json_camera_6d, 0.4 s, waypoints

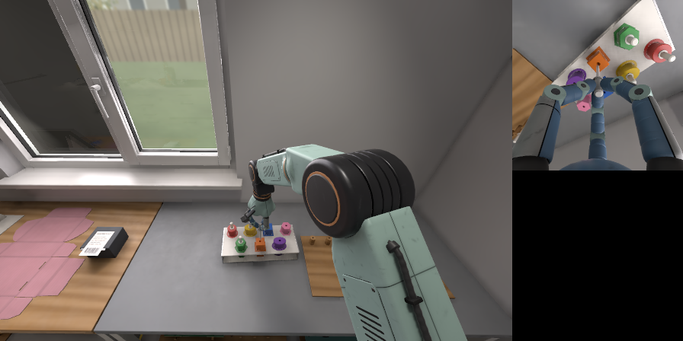R 18 205 732, -1 82 58, -38 -54 75, 7, tips 0 -11 146, 11 6 147, -9 5 146. Base. Camera 799, 0 -81 -58
{"arm": {"position": [0.018, 0.205, 0.732], "rotation": [-0.925, 0.210, -0.318, -0.381, -0.539, 0.751], "gripper": 0.007, "thumb": [0.000, -0.011, 0.146], "index": [0.011, 0.006, 0.147], "middle": [-0.009, 0.005, 0.146]}, "base": [0.000, 0.000, 0.000]}

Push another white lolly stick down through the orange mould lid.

{"arm": {"position": [0.020, 0.226, 0.750], "rotation": [-0.924, 0.184, -0.336, -0.380, -0.538, 0.753], "gripper": 0.000, "thumb": [0.000, -0.003, 0.142], "index": [0.001, -0.001, 0.141], "middle": [0.001, 0.000, 0.141]}, "base": [0.000, 0.000, 0.000]}
